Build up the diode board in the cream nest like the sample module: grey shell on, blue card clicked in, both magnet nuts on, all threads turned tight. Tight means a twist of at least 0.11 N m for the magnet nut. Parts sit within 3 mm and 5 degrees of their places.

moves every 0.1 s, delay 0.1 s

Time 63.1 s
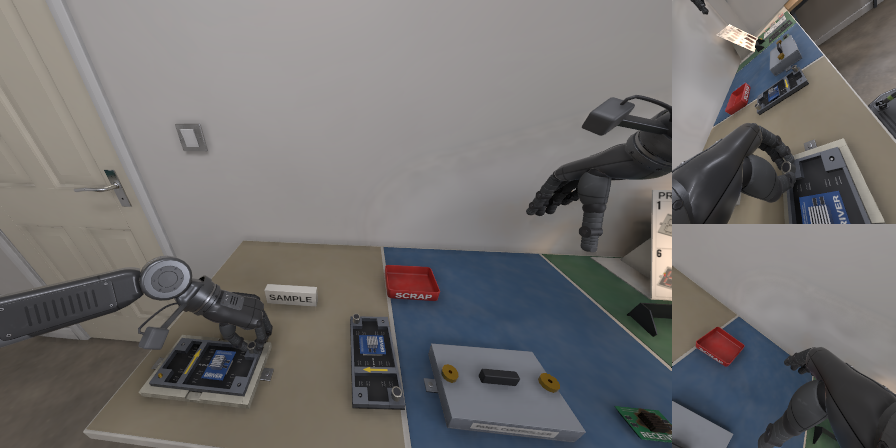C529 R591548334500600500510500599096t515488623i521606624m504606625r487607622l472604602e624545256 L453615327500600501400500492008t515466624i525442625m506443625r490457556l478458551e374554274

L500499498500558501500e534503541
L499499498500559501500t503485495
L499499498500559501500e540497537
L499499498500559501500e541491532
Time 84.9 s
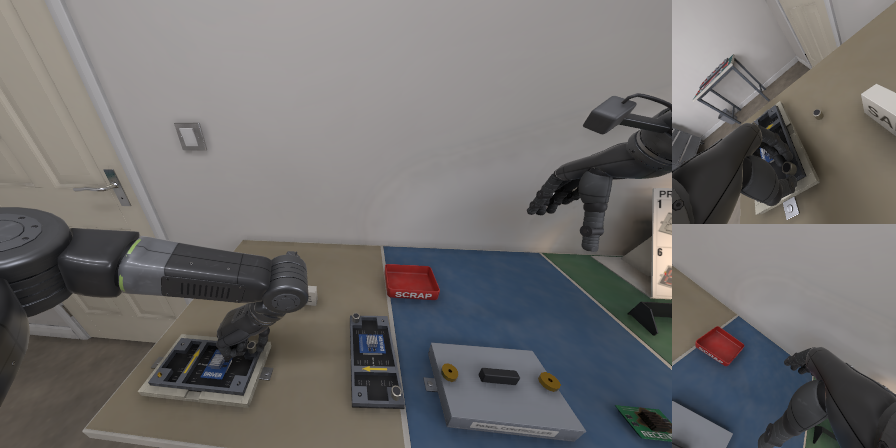C529 R591548334500600500510500599096t515488623i521606624m504606625r487607622l472604602e624544256 L452615326500600500600500500020t515471624i524436625m506436625r490459566l479461560e410538300

L499498499500488500500
hold
hold
L499500500500500500500
Lt500499500i500502500m500502500
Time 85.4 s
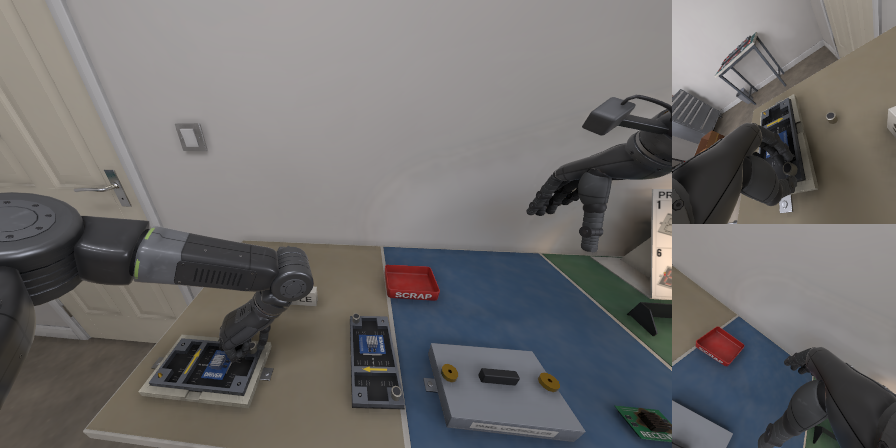C529 R591548334500600500510500599096t515488623i521606624m504606625r487607622l472604602e624545256 L452615326500600500599500516020t515471624i524436625m506436625r490459566l479461560e414535301

Lt500495500i500505500m500505500
L499498500i500505500
Lt500496500i500506500m500505500
Lt500501500i500506500m500505500
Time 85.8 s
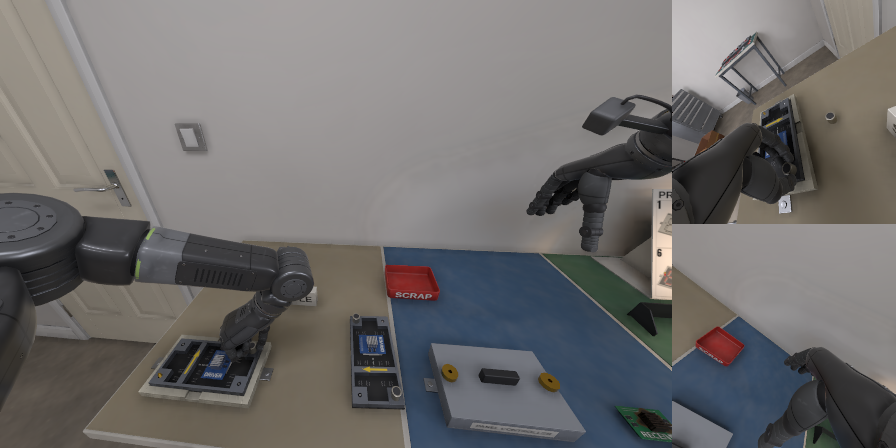C529 R591548334500600500510500599096t515488623i521606624m504606625r487607622l472604602e624545256 L452615326500600500599500516014t515469624i524440626m506440625r490459566l479461560e414535301

Li500501500m500503500
L499499499500501499500t501491498i499504498m500502498l500500499
L500499499500511499500t502482495i498506497m500504497r500500497l500500497e499496498
L500499499500524500500t503476492i498509496m500507496l501500497
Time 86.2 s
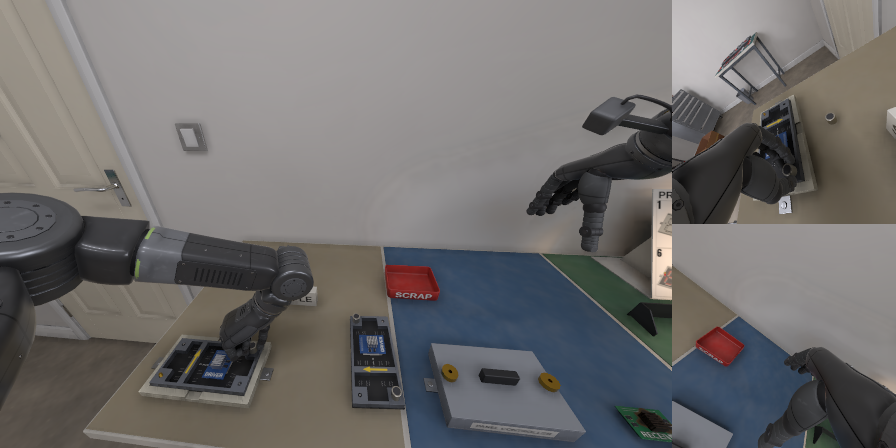C529 R591548334500600500510500599096t515488623i521606624m504606625r487607622l472604602e624545256 L452615327500600500599500516012t515470625i524442626m506443626r490459566l478461560e414535301

L499499499500539500500t502479492i498510496m500508496r500500497
L499499499501549500500t502480493i498512496m500509496r500500497l501499498e481491488
L499499499501555500500t502481493l501500498
L499499499500556500500r500500497l500500498e460505480
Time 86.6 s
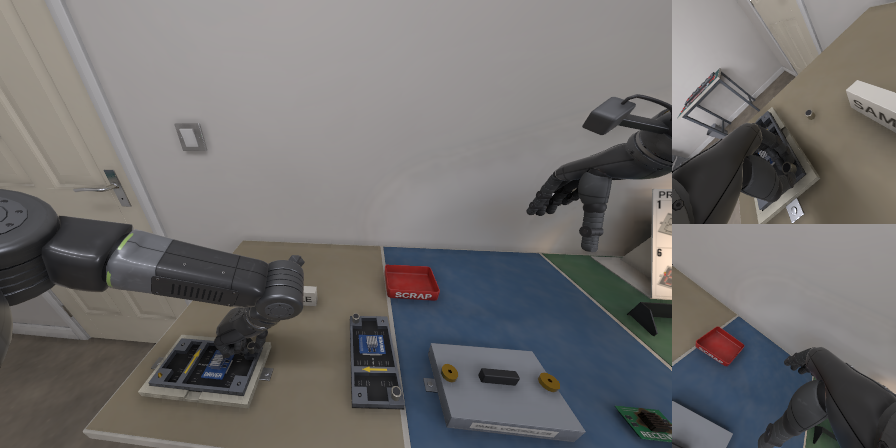C529 R591548334500600500510500599096t515488623i521606624m504606625r487607622l472604602e624545256 L452615327500600500595500469009t515466624i525442626m506443625r490460562l479460556e409532298

L499499500500555500500r500500497l500500498e453516476
L499499500500555500500e446522469
L500499499501556499500m499508496r500499497l500499498e446527462
L499499499501556500500
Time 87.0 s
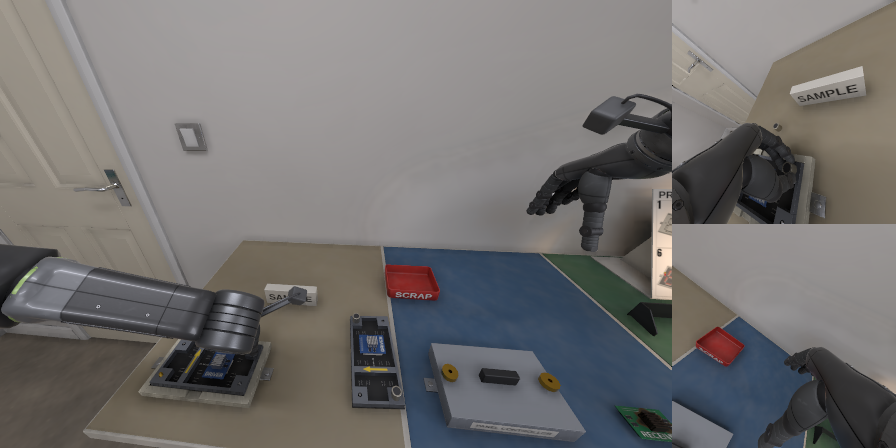C529 R591548334500600500510500599096t515488623i521606624m504606625r487607622l472604602e624545256 L452615327500600499545499411009t515466624i525442626m507443625r490460559l479460554e392536289

L499499499501554500500
L499499499500550500500r499499499l500499499
L500499499500546500500e478515472
L500499499500541500500
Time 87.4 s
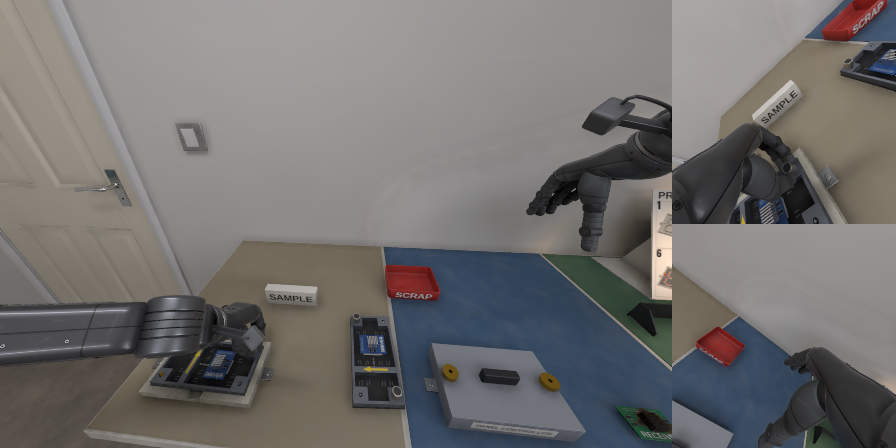C529 R591548334500600500510500599096t515488623i521606624m504606625r487607622l472604602e624545256 L453615327500600500472500404009t515466624i525442626m506443625r490459557l478459552e375544273

L500499499500538499500r500499499l500500499e491512489
L500498499500535499500
L500499499500535500500e498511500
L500499499501537500500
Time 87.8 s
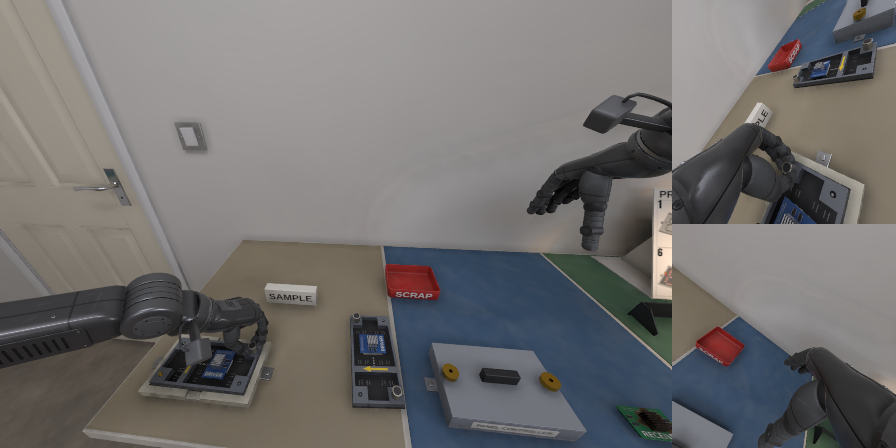C529 R591548334500600500510500599096t515488623i521606624m504606625r487607622l472604602e624545256 L453614326501600499427500432009t515466624i525442626m506442625r490458556l478458551e371548267

L499499499500539500500
L500499499500542500500
L500499498500546500500
L500499498501551500500e522505532
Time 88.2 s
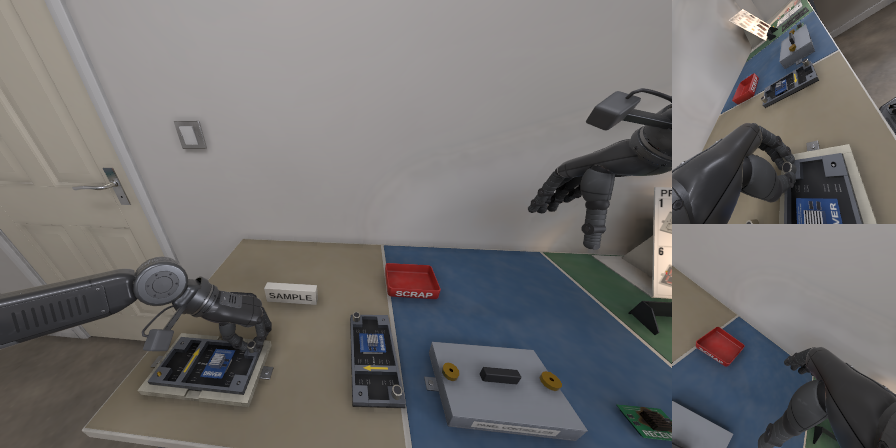C529 R591547334500600500510500599096t515488623i521606624m504606625r487607622l472604602e624544256 L452614326500600499402500478009t515466624i525442626m506442625r490457556l478459551e373551271

L500499498501554500500
L500499499500556500500e533502538
L500499498500556500500
L500499498500550500500e535499532
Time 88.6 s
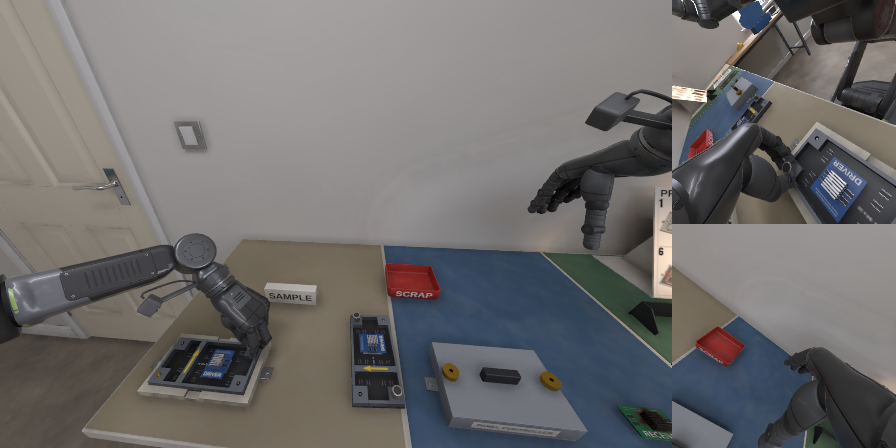C529 R591547334500600500510500599096t515488623i521606624m504606625r487607622l472604602e624544256 L453614326500600500413500549008t515466624i525442626m506442625r490457556l478459551e383554284

L499499498500543500500
L499499499500533501500
L499499499501526501500e519497513
L499499499501522501500
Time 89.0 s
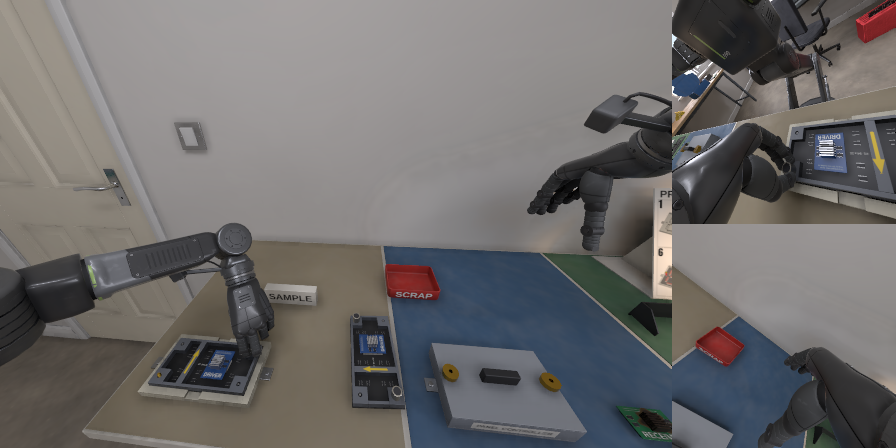C529 R591548334500600500510500599096t515488623i521606624m504606625r487607622l472604602e624545256 L453614326501600499457501590008t516466624i525443626m506443625r490457556l478459551e395554295

L499499499500521500500
L499500499500521500500
L499499499500520500500
L499499499500513500500
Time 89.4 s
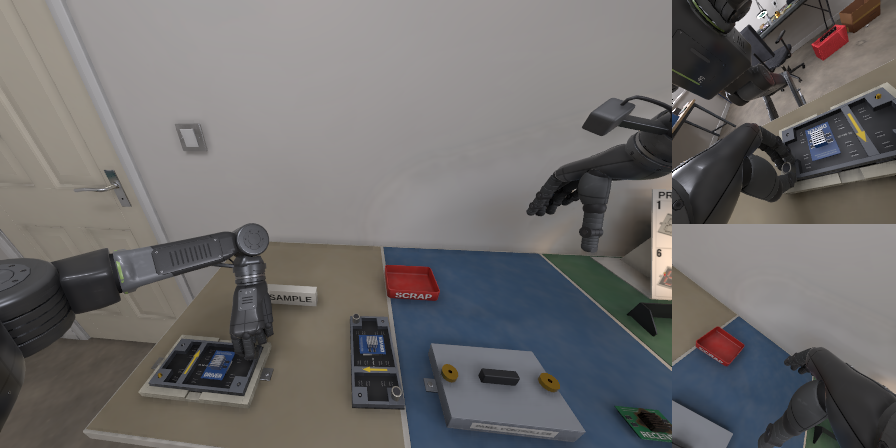C529 R591548334500600500510500599096t515488623i521606624m504606625r487607622l472604602e624545256 L453615327501600500487501599008t517466624i525443626m506443625r490457556l478459551e401554299

L499499499500506500500
Lt498481493i496512495m500507497
hold
hold
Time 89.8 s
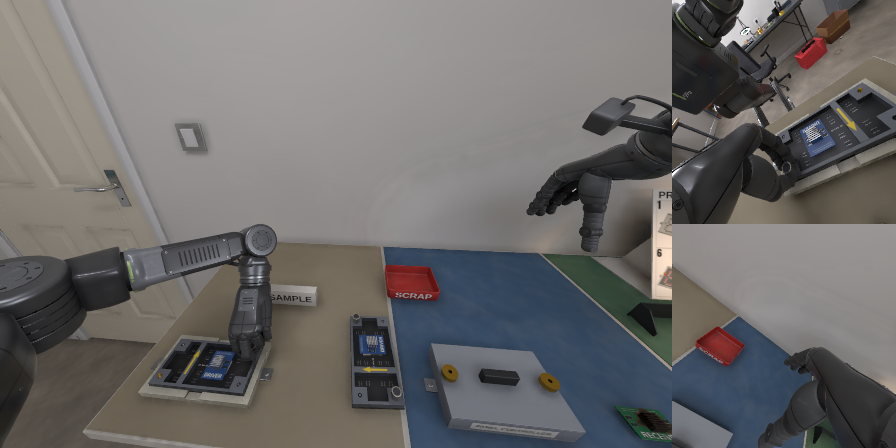C529 R591548334500600500510500599096t515488623i521606624m504606625r487607622l472604602e624545256 L453615327500600500499500600008t517466624i524442626m506443625r490457556l478459551e402554300

L499498499501500501500t499489497i499507498m500504499
Lt500499500i501501500m500501500
Lt500501500i501500500m500499500
Lt500501500i500499500
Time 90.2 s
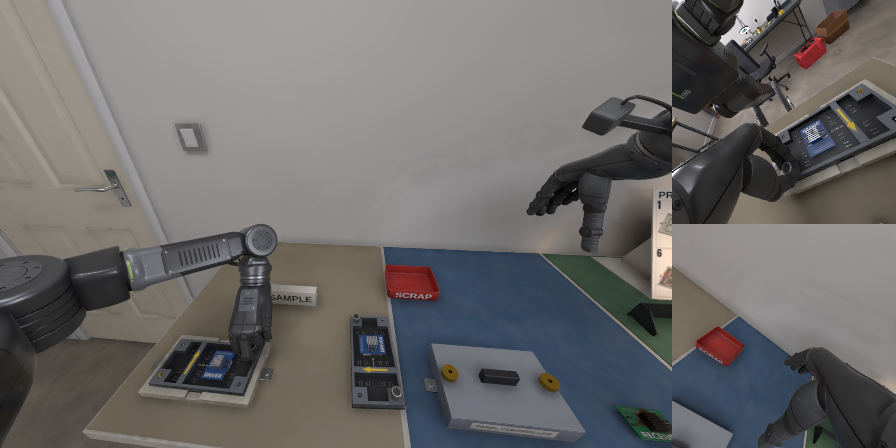C529 R591548334500600500510500599096t515488623i521606624m504606625r487607622l472604602e624545256 L453615327500600500499500600011t517468625i525441626m506442625r490457556l478459551e402554300

Lt500502499i499498499m500498499
L499499499500498500500i500497499m500498499
L499499499500489500500t499504500i500494500m500495500r500502502l500501501e495498497
L499499499500480500500i500495500m500494500r500502506l501502505
L499499499500483500500t498501501i499498500m500496501r500500505l500501504
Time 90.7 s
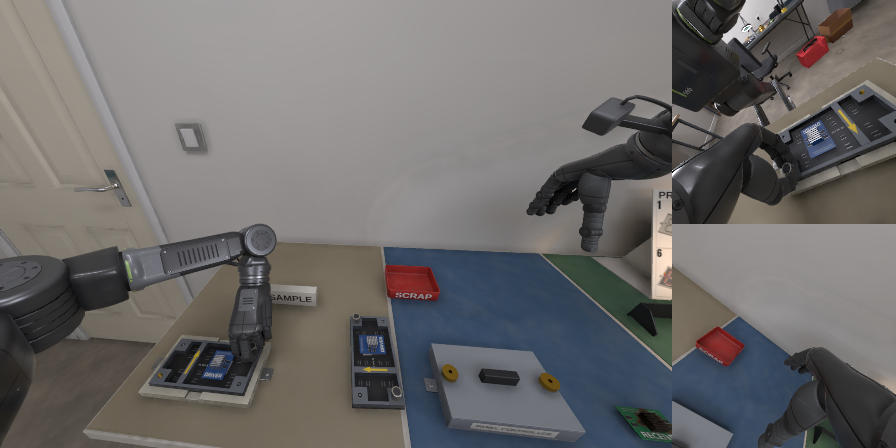C529 R591548334500600500510500599096t515488623i521606624m504606625r487607622l472604602e624545256 L453615327499600500494500600017t517470624i525437625m506439624r490458556l478459551e402553299

Lr500500503l501501503
Lt499499500r500500502l500500502
Lr500500502
Lr500500502l500500502
Lt500495500i500505500m500505500r500501504l501501503
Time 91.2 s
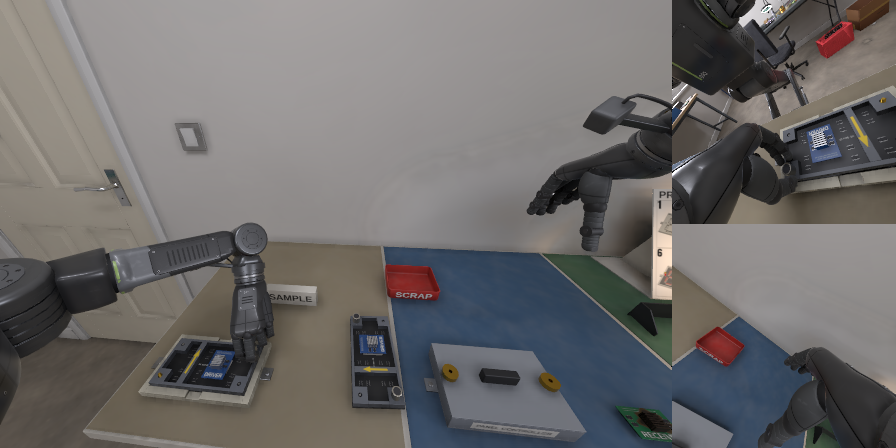C529 R591548334500600500510500599096t515488623i521606624m504606625r487607622l472604602e624545256 L453615327499600500479500598021t515471624i524435625m506435625r490459563l478460556e399553298

L500499498500500499500
L501498498t500495500i500505500m500505500
Lt499500500i500505500m500506500
Li500505500
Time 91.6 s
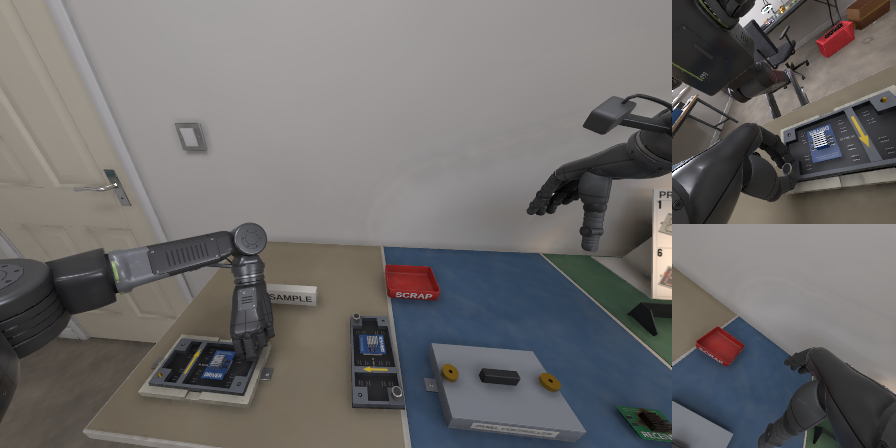C529 R591548334500600500510500599096t515488623i521606624m504606625r487607622l472604602e624545256 L453614326500600500479500598013t515469625i524440626m506440626r490460566l479461559e399554298

Li500501499m500506499
Lt500490497i499503498m500502498
Lt502479493i498507497m500505496r500500497l500499498
Lt502476492i498509497m500507496l501500497
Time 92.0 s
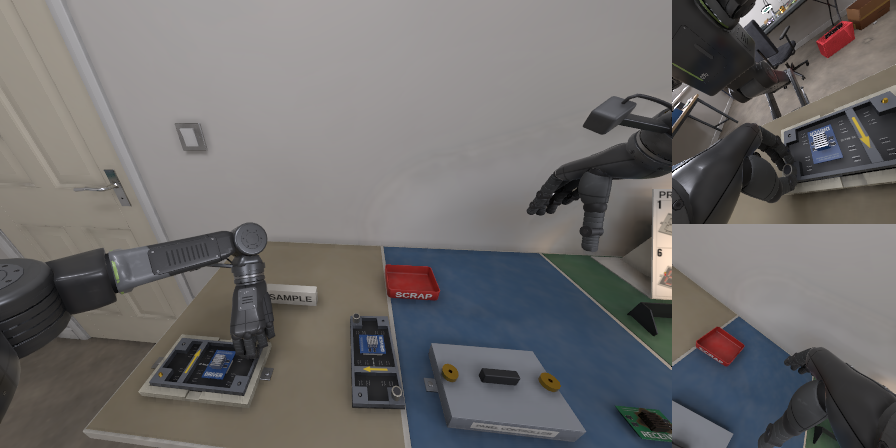C529 R591548334500600500510500599096t515488623i521606624m504606625r487607622l472604602e624545256 L453614326500600500479500598011t515469625i524442625m506443625r490460566l479461559e399553298

Lt502479493m500509496r500500497l501499497
Li498510497m499509496r500500497l501499497
Lt502479493r500500497
L499499499501504500500t502478492r500500497l500500498
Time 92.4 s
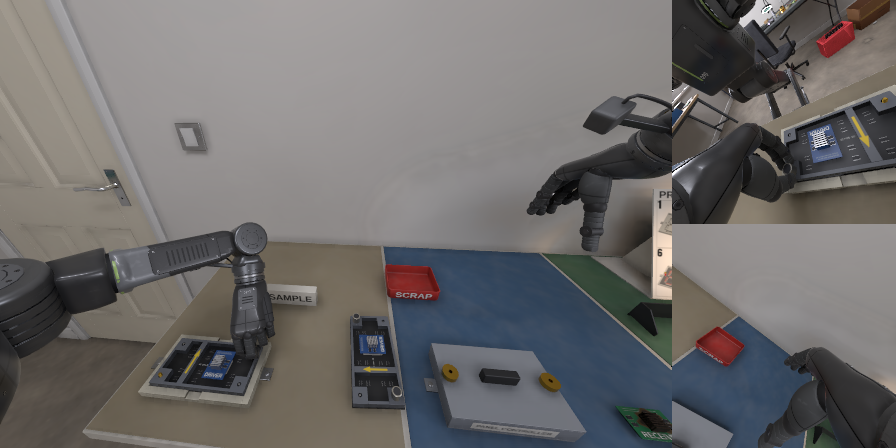C529 R591548334500600500510500599096t515488623i521606624m504606625r487607622l472604602e624545256 L453614326500600500479500598009t515467624i524443625m506443625r490460562l479460555e399553298

L499499499501511500500t503476492i498511496m500509496r500500497l500500498
L499499498500517500500t503475490i498512495m500510495l500500498
L499500499500518500500r500499498l500499498e511497506
L499499499500518500500t502473489m499511494r500499498
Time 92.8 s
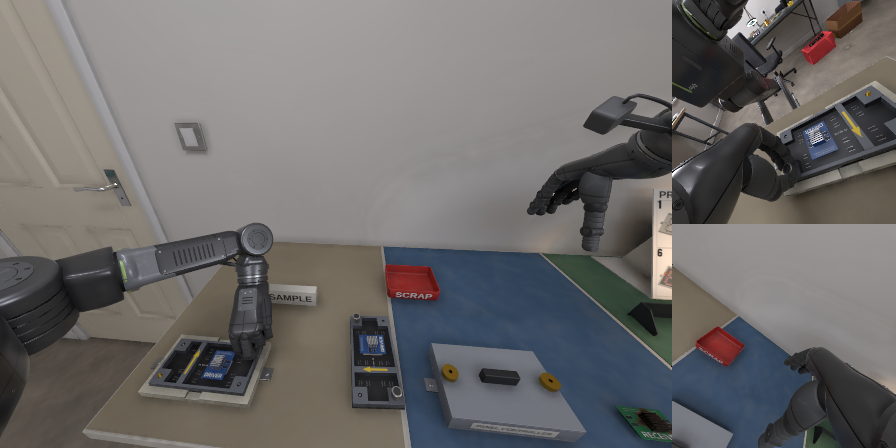C529 R591548334500600500510500599096t515488623i521606624m504606625r487607622l472604602e624545256 L453614326500600500495500600008t517467625i524443625m506444625r490460559l479460553e401554299

L498499498500519500500i497513495l500499499
L499499498500519500500t500473489r499499499l500499499
L499499498500519500500t499473489
L499499499500519500500e509494504
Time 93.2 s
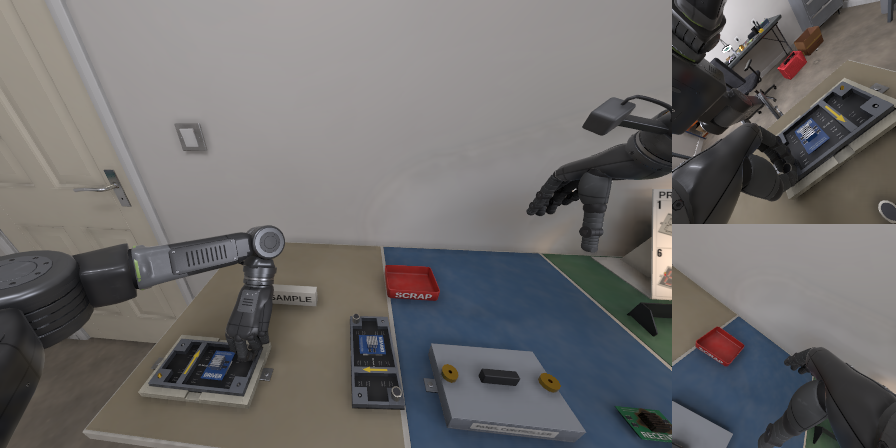C529 R591548334500600500510500599096t515488623i521606624m504606625r487607622l472604602e624545256 L453615326500600500520500598007t519466624i524443625m505445624r490459557l478459551e405553301

L498499499500519500500t498474489m501509496r500498499e509488503
L498499498500519501500
L498499499500519501500e509492503
L497500499500515500500t496474489
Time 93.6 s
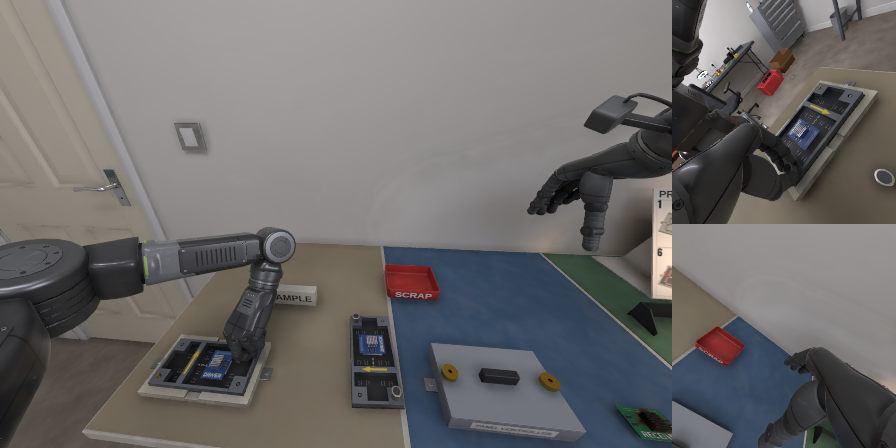C529 R591548334500600500510500599096t515488623i521606624m504606625r487607622l472604602e624545256 L452614326500600500545500589007t519466624i525442626m506445625r490457556l478458551e408549302

L497499499
L497499499501502500500
hold
Lt494474489i496515494m500508496
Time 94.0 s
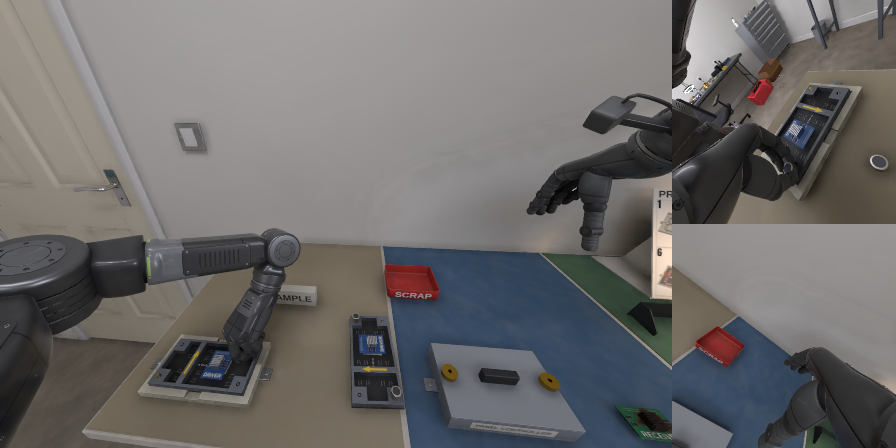C529 R591548334500600500510500599096t515488623i521606624m504606625r487607622l472604602e624545256 L453614326501600500554499584007t519466624i525442626m506445625r490457556l478458551e409548302

L499499499500500500500
hold
hold
hold
L499499499
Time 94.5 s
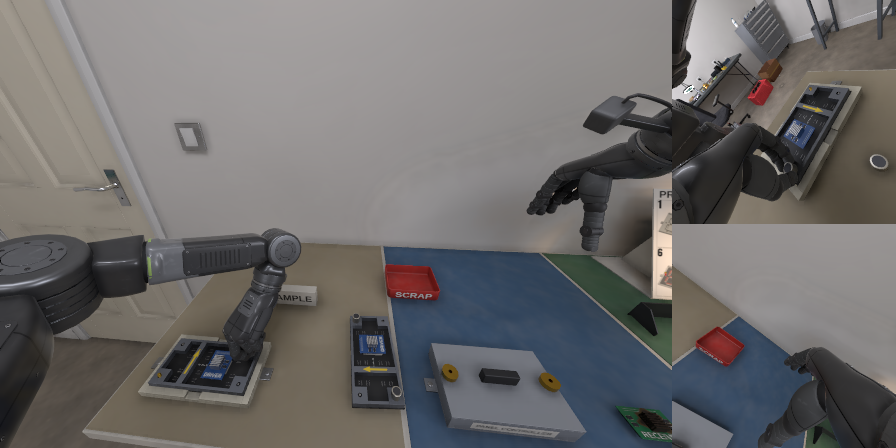C529 R591548334500600500510500599096t515488623i521606624m504606625r487607622l472604602e624545256 L453614326501600500555500584007t518466624i524442626m506445625r490457556l478458551e409548302

Lt494474489
hold
hold
Lt498476490i497515494m500507496
L497499500t507494499i499506498m500501499
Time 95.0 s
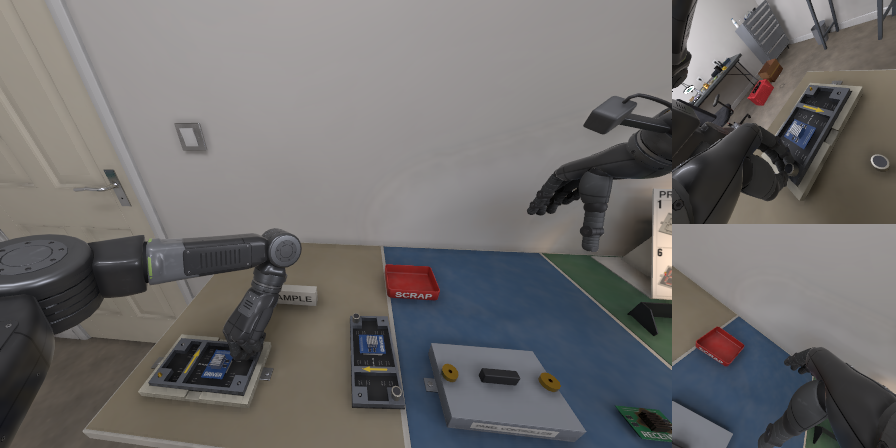C529 R591548334500600500510500599096t515488623i521606624m504606625r487607622l472604602e624545256 L453614326500600500555500584000t504457620i524443625m506448624r490457556l478458551e409548303

L497500501500499501500t510510504i500498501m500498501
Lt510512504i500496501m499498501
Li500495500m499497500
L497500502501500500500t508506502i500496500m500497500
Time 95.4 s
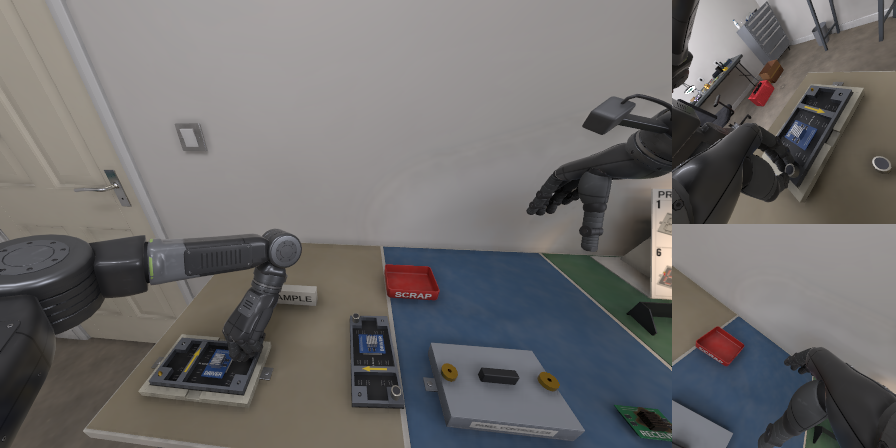C529 R591548334500600500510500599096t515488623i521606624m504606625r487607622l472604602e623545256 L452614326499600500554501584008t508466623i524441626m506444625r490457556l478458551e409548303

Lt504503500i500496500m500496500
Lt503504500i500495500m500492500r500500503l500501501
L499499498500498500500t503504500m500492500r500501504l501502505
L500499499500489500500t502502500m500495500r500504505l500501504
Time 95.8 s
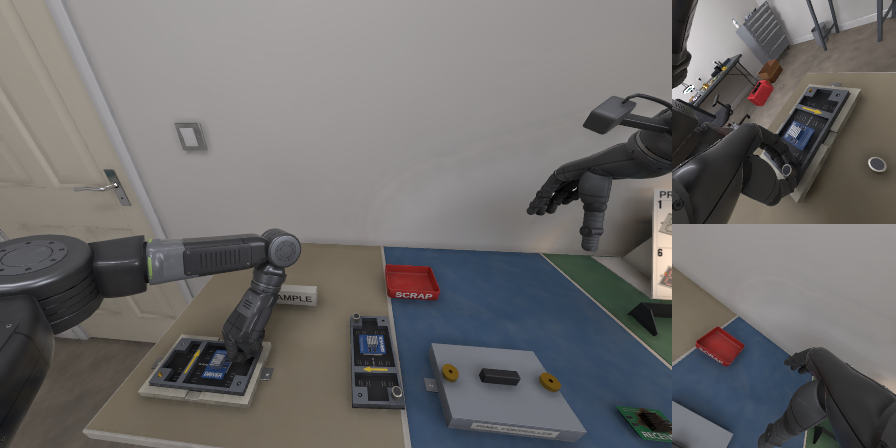C529 R591548334500600500510500599096t515488623i521606624m504606625r487607622l472604602e624545256 L452614326499600500554500584020t514472624i524436626m506437625r490457558l478459552e410548303

L500499499500478500500t500499500i500500499m500499501r500502505l500501503
L499499500501466499500i500501500r500499504l501502503e488504495
L498499499501459499500r500499503l501501503
L499499499500462500500r500500502
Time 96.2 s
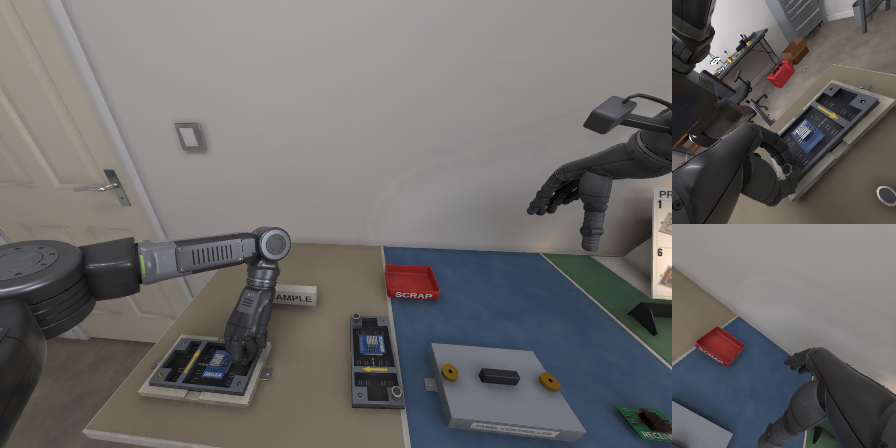C529 R591548334500600500510500599096t515488623i521606624m504606625r487607622l472604602e624545256 L452614326499600501522500597022t515472624i524435625m506435626r490459564l479461557e407549302

L499499499500469500500l500500502e486503493
L500499499500482500500r500501501
Ll500500501
L500499499r500500501
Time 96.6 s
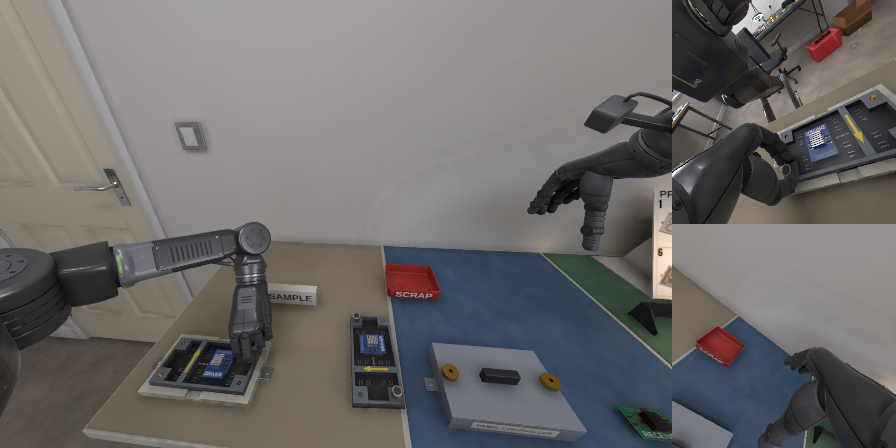C529 R591547334500600500510500599096t515488623i521606624m504606625r487607622l472604602e624545256 L452614326499600500486500599021t515472624i524435626m506435626r490460565l479462559e401550298

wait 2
L500499499500500499500t500495500i500506500m500506500
L501500499
Li500506499m500506499
Lt500502500i500506500m500506500
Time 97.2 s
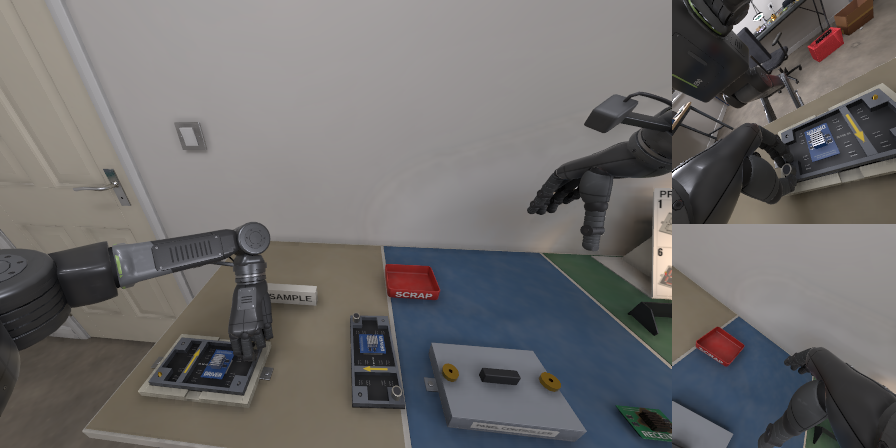C529 R591547334500600500510500599096t515488623i521606624m504606625r487607622l472604602e624545256 L453614326500600500486500599014t515469624i524440626m506439626r490460566l478461559e401551298

L500499499i500501500m500506500
Lt500493498i499502499m500502499
Lt501480494i498505497m500504496r500500497l501499498
Lt502477493i498508497m500506496
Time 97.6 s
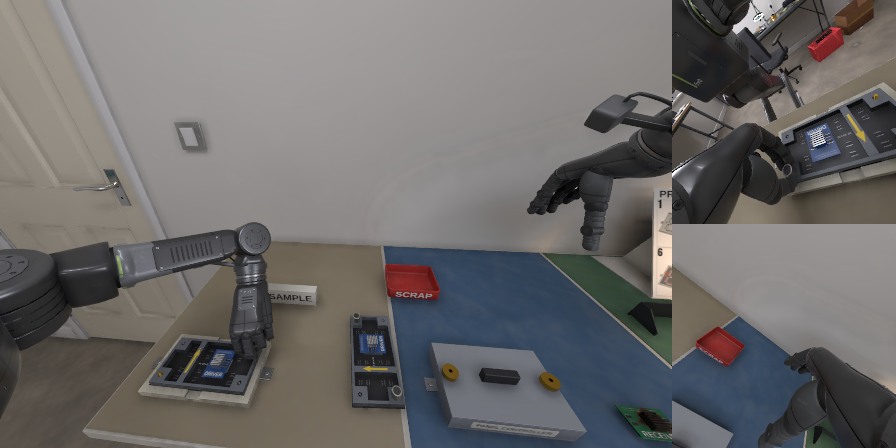C529 R591547334500600500510500599096t515488623i521606624m504606625r487607622l472604602e624545256 L453614326500600500486500599012t515470624i524442626m506443626r490459566l478461559e401551299

Lt502481494m500508496r500500497l501499497
Li499510497m499509496r500500497
Lt502481493i498511496r500500497l500500498
Lr500500497l500500498
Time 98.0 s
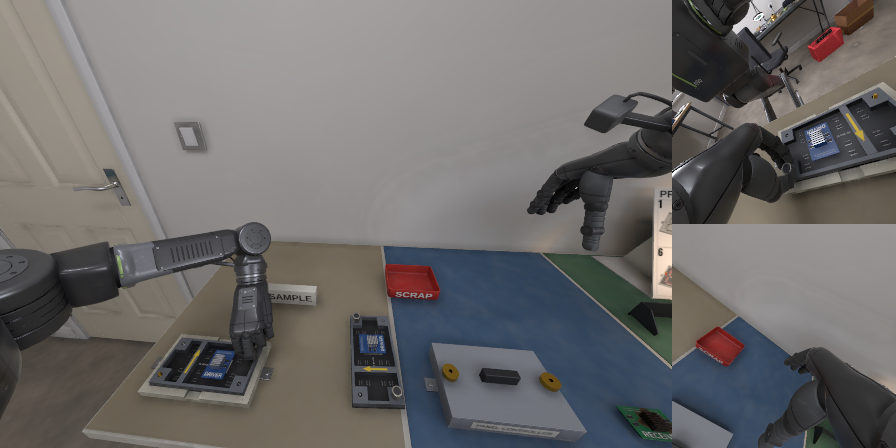C529 R591548334500600500510500599096t515488623i521606624m504606625r487607622l472604602e624545256 L453614326500600500486500599009t515467624i524442625m506442625r490459562l479460556e401551298

Lt502480493r500500497l500500498
Ll500499498
Lt502479492m500509496r500499497l500499498
L499499499500501500500t502478492i498511496l500499498
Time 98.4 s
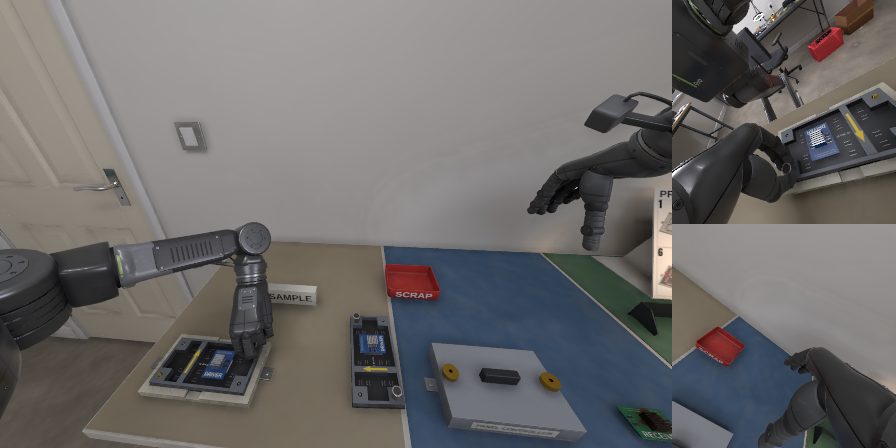C529 R591547334500600500510500599096t515488623i521606624m504606625r487607622l472604602e624544256 L453614326500600500486500599009t515467624i523442625m505443625r490459559l479460553e401551298

L499499499500508500500i498511495m500509495l500499498
L499499499500515500500t502477491i498512495r499499499
L499499499500520500500e512497506
L499499499500521500500
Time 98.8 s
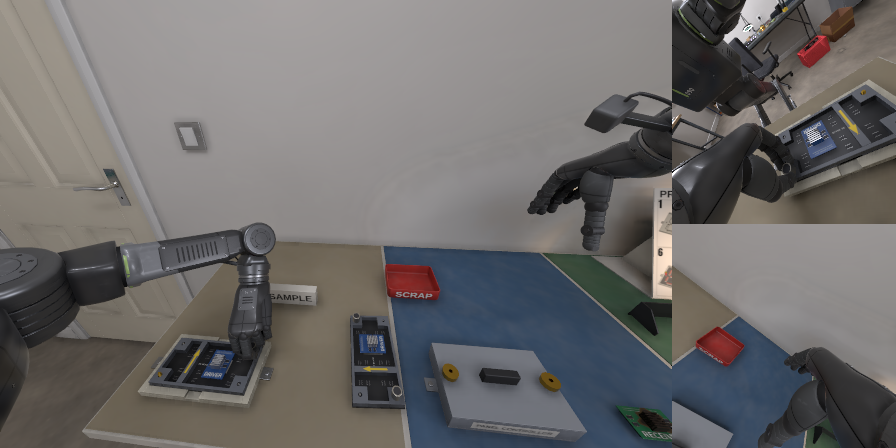C529 R591547334500600500510500599096t515488623i521606624m504606625r487607622l472604602e624545256 L453614326500600500500500600008t516467624i524443625m505444624r490458557l478458551e402551299

L498499499500520500500t500475490i498513495m500510495r500499499
L498499499500520500500
L498499499501520500500
L498499498501521500500e507496503
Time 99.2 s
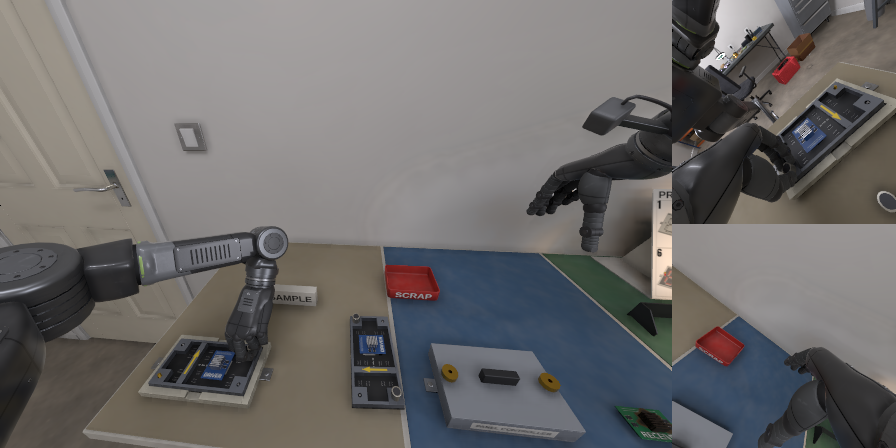C529 R591548334500600500510500599096t515488623i521606624m504606625r487607622l472604602e624545256 L452615327500600500528500596007t518465624i525443625m504444624r490457556l478458551e406550301

L498499498500520500500
L498499499500519500500t496476490i496512495
L498499499500513500500
hold
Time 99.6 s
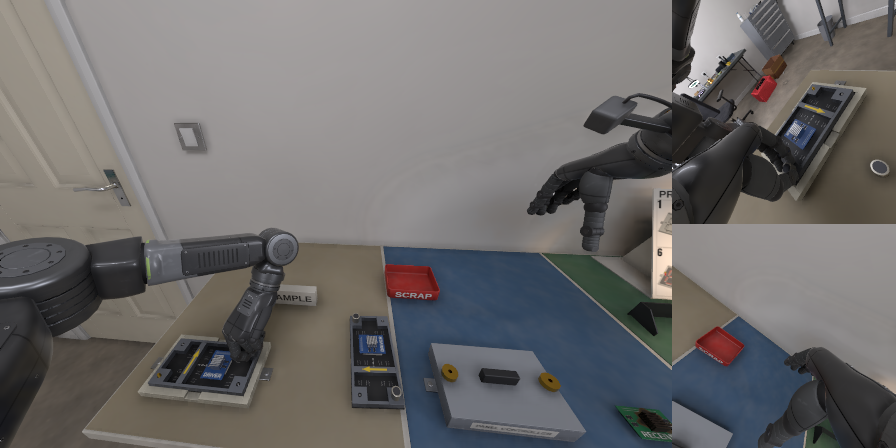C529 R591548334500600500510500599096t515488623i521606624m504606625r487607622l472604602e624545256 L452614326501600500553500585006t520465624i524443625m504445624r490457556l478458551e408549302

Lt493476490m501508496
L498499499
hold
Lt496488496i499506498m501504498
Lt501500500i501500500m500501500
L498499499501499501500t500501500i500499500m499500500
Lt500501500i500498500m499499500
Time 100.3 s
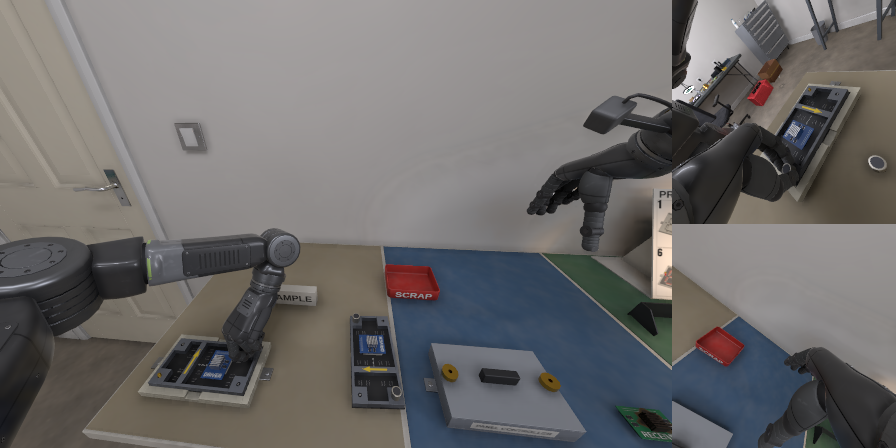C529 R591548334500600500510500599096t515488623i521606624m504606625r487607622l472604602e624545256 L452614326500600500555500584008t520466624i524443625m505444624r490457556l478458551e409549302

L499499500500500500500t499501500i499497500m500498500
Lt499502499i500497500m500497499
Lt497508500i500491500m501490500r500500503l500501503
Lt496508500i500491500m502488500r500501504
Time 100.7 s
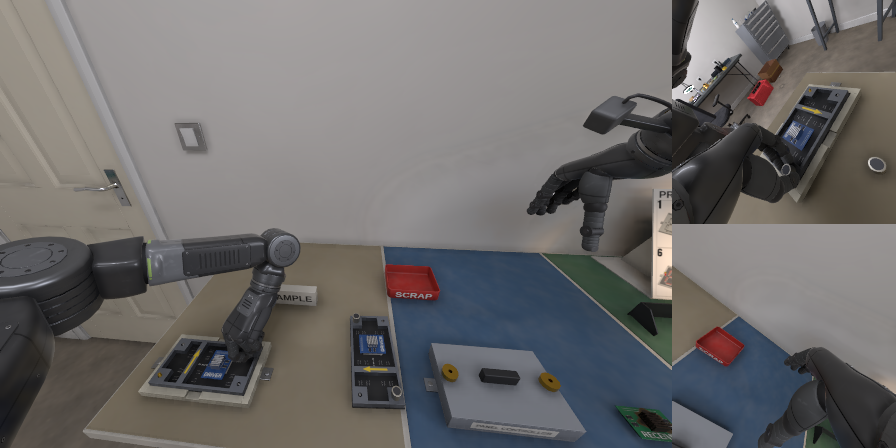C529 R591548334500600500510500599096t515488623i521606624m504606625r487607622l472604602e624545256 L452614327500600500554500584013t520469624i524440625m504441624r490457556l478458551e409549303

L499497499t496505500m502492501r500502507l501502506e502494500
L499492499e502489499
L500484499r500499503l500500503e502485498
L500477499r500500502l500500502e502482497
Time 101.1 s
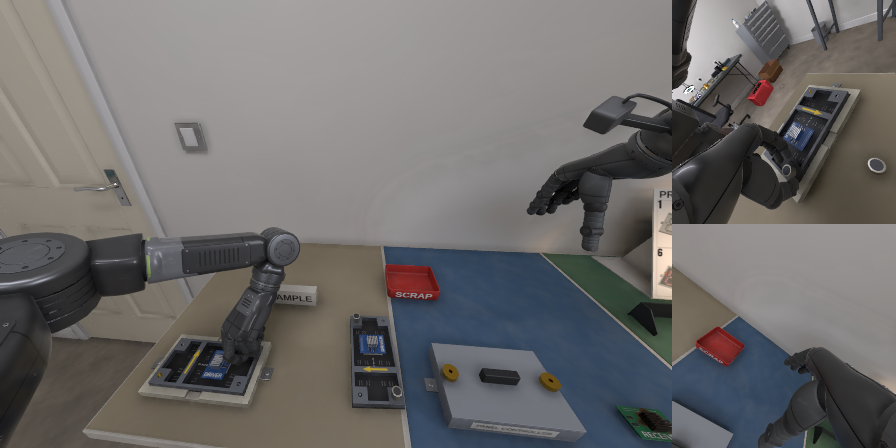C529 R591548334500600500510500599096t515488623i521606624m504606625r487607622l472604602e624545256 L452613326500600500554500584029t516476624i524431625m506431625r490459563l479461557e409547302

L500475498r500500502
L499480499
L499488499l501500501
Lr500501501
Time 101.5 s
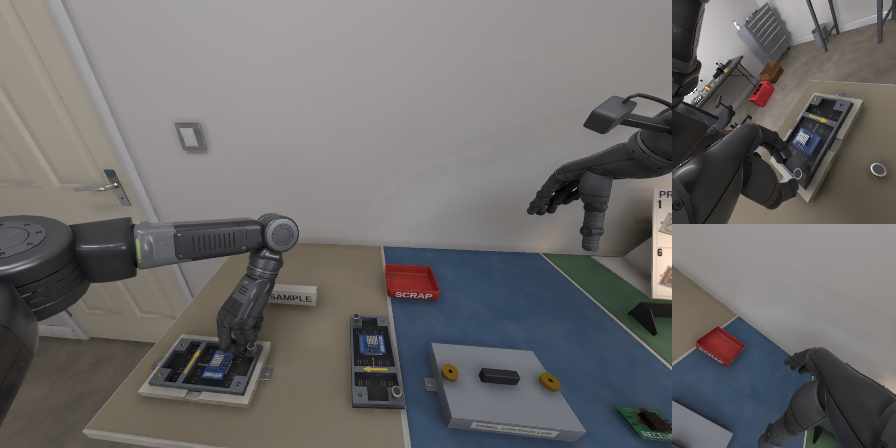C529 R591548334500600500510500599096t515488623i521606624m504606625r487607622l472604602e624545256 L452605326500600500554500584030t516476624i524431625m506431625r490459565l478461559e410541301

hold
L499499499
hold
L499498499
L499494500500497500500
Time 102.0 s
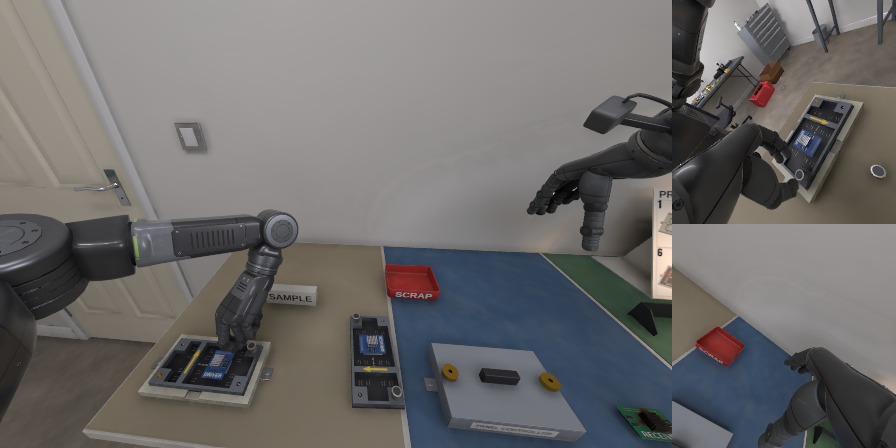C529 R591548334500600500510500599096t515488623i521606624m504606625r487607622l472604602e624545256 L452603326500600500554500584030t516476624i524431625m506431625r490460566l479461559e409540301

L498489501500492500500
L495490504500481500500
L493494507501471500500e492500496
L492498510501463500500e491501496
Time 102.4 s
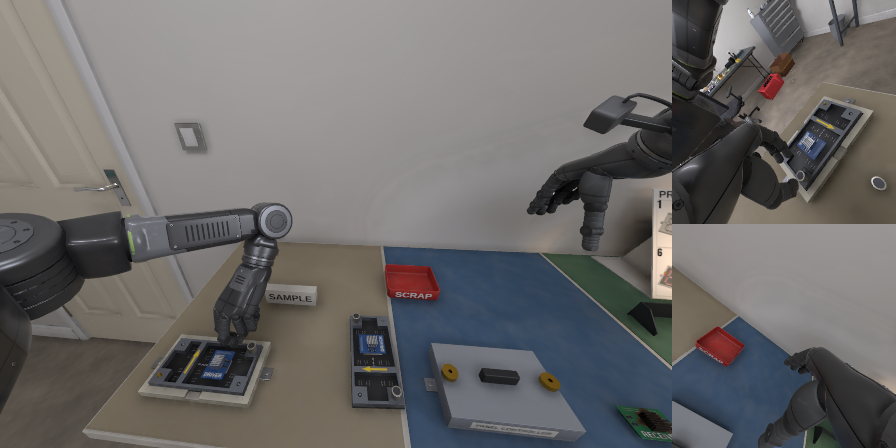C529 R591548334500600500510500599096t515488623i521606624m504606625r487607622l472604602e624545256 L451600328500600500538500592030t516476624i524431625m506431625r490460566l479461559e408540300

L491500510500461500500e488504495
L491501510500459499500e484508494
L491501510500460499500e482505491
L492500510501460500500
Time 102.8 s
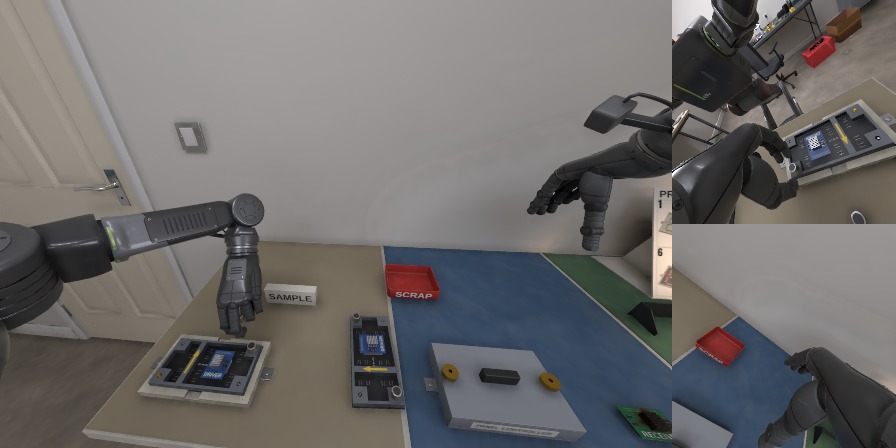C529 R591548334500600500510500599096t515488623i521606624m504606625r487607622l472604602e624545256 L448601332500600500484500599030t516476624i524431625m506431625r490460566l479461559e403541298

L492501509500460500500
L492500509500460499500e477504485
L492501510501460499500e477501483
L492500510501460500500e477499481
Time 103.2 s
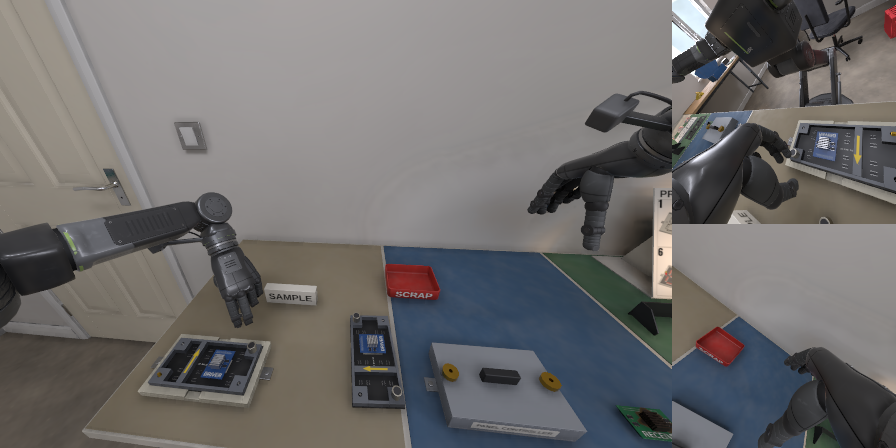C529 R591547334500600500510500599096t515488623i521606624m504606625r487607622l472604602e624544256 L445601336500600500434500575030t516476624i524431625m506431625r490460566l479461559e395543293

L492501509500460500500e477501480
L492501510500460500500e477501478
L492501510501460500500e477507478
L492501510501460500500
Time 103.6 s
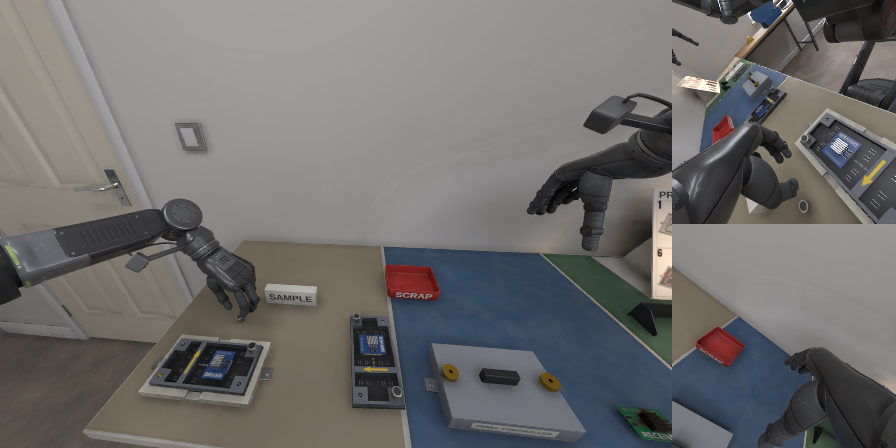C529 R591548334500600500510500599096t515488623i521606624m504606625r487607622l472604602e624545256 L442602341499600500404499527030t516476624i524431625m506431625r490460566l479461559e386543285

L492500510501460499500
L492500510500460499500
L492501509500460499500e488495481
L493502509500459500500e489497483
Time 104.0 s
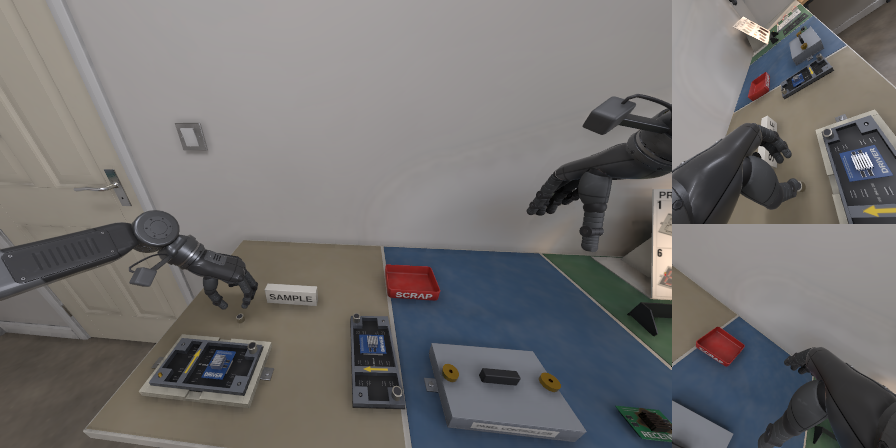C529 R591548334500600500510500599096t515488623i521606624m504606625r487607622l472604602e624545256 L439603346500600500404500472030t516476624i524431625m506431625r490460566l479461559e378545276

L493504509501460500500e491502487
L494511509501462500500e494506493
L494516509500467499500e496507497
L496520505500479499500e498508502
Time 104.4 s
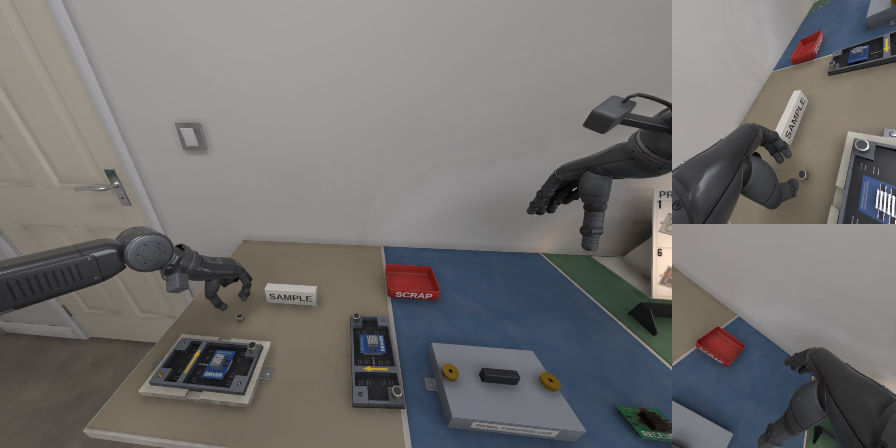C529 R591548334500600500510500599096t515488623i521606624m504606625r487607622l472604602e624545256 L436606350500600500432500426030t516476624i524431625m506431625r490460566l479461559e374545271

L498519502500490500500
L500511500
L500503499
hold
